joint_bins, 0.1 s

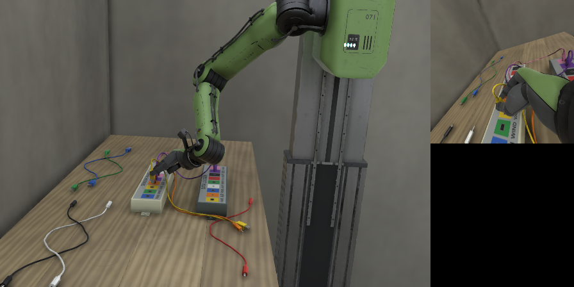R joints -41 42 102 -108 -147, 57 -549 96, 4 -81 -58, -100 -3 -3, 2, tips 15 35 124, 16 59 125, 7 45 63, -10 43 55. Torso joints 878. Base. Camera 1304 -324 543, -96 -3 -27, -5 100 4

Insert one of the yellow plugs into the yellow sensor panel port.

131 126 124 128 127 0 128 128 128 128 128 128 128 128 128 128 128 128 128 128 128 128
